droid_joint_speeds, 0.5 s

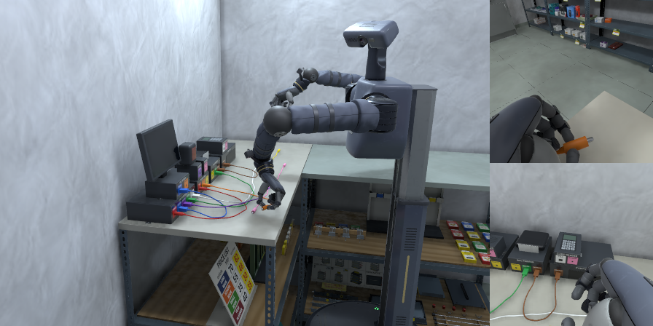R joints 87 109 -73 134 -90 54 -121, 401 -361 290, 18 47 -87, 94 -35 0, 13, tips 17 27 106, 18 67 107, 6 44 74, -10 40 66, -21 39 59. L joints 91 18 -125 96 -84 101 55, 430 212 38, 27 42 -87, 84 -54 0, 2, tips 18 -34 106, 18 -57 108, 7 -44 68, -9 -40 60, -21 -39 55. Torso joints 765. Base. Camera 356 1632 636, 10 -95 -29, -99 -10 0

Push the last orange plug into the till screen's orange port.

[-0.01, -0.01, -0.01, 0.00, -0.01, -0.01, 0.00, 0.86, 0.000, 0.000, 0.000, 0.000, 0.000, 0.000, 0.000, 0.000, 0.000, 0.000, 0.000, 0.000, 0.000, 0.000, 0.000, 0.43, 0.02, 0.07, 0.30, -0.15, 0.16, -0.58, 1.00, 0.000, -0.001, -0.002, 0.001, 0.002, -0.002, 0.000, -0.002, -0.003, 0.000, -0.003, -0.002, -0.001, -0.002, -0.001, 0.002, 0.000, 0.000, 0.000]
